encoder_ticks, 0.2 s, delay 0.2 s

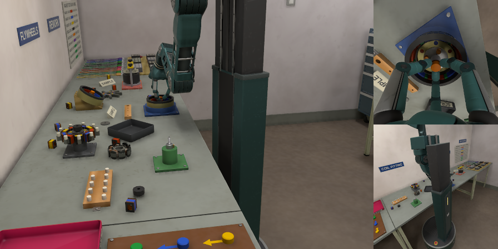R joints 99 19 98 16 -79 158, 40 -460 851, 0 0 -100, -27 96 0, 19, tips 0 -18 152, 16 9 151, -15 9 152. Torso joints 671. Base. Camera 588 1146 1321, -37 -86 -34, -92 40 -2
3171,2266,3157,2226,1145,3846,19,0,-18,152,16,9,151,-15,9,152,671,0,0,2048

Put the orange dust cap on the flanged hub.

3171,2268,3162,2226,1139,3848,23,0,-20,152,18,10,151,-17,10,152,671,0,0,2048
